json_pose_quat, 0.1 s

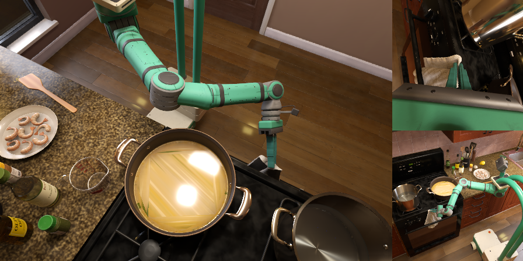R 184 796 1066, 68 50 -53, 71 -28 64, 5. Camera 613 707 1900, -41 -24 -88, -54 84 2
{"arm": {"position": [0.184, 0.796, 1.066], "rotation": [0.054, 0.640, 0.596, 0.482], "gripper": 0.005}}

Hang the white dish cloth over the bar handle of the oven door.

{"arm": {"position": [0.171, 0.796, 1.034], "rotation": [0.056, 0.640, 0.596, 0.483], "gripper": 0.000}}
